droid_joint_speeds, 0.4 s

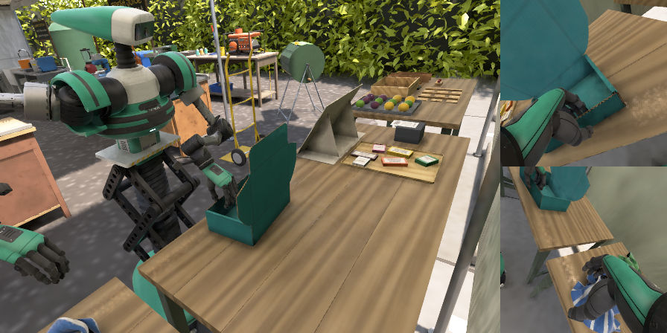R joints 59 124 -86 107 145 -41 -75, 269 -538 155, 0 0 -100, 88 47 0, 78, tips 15 0 124, 21 93 125, 4 93 125, -13 93 122, -27 91 108. L joints 32 15 -64 111 -1 -93 65, 396 -45 58, -1 0 -100, -100 1 1, 25, tips 15 -28 124, 21 -68 125, 4 -69 125, -12 -67 122, -27 -70 109. Torso joints 287. Base. Camera 944 -679 618, -49 74 -46, 86 51 -9

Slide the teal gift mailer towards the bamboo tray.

[0.00, 0.00, 0.00, 0.00, 0.00, 0.00, 0.00, 0.19, 0.000, 0.000, 0.000, 0.000, 0.000, 0.000, 0.000, 0.000, 0.000, 0.000, 0.000, 0.000, 0.000, 0.000, 0.000, 0.00, 0.00, 0.00, 0.00, 0.00, 0.00, 0.00, 0.93, 0.001, -0.010, -0.002, 0.000, 0.008, -0.002, 0.000, 0.009, -0.001, 0.000, 0.004, 0.000, 0.000, 0.004, 0.000, 0.000, 0.000, 0.000, 0.000]
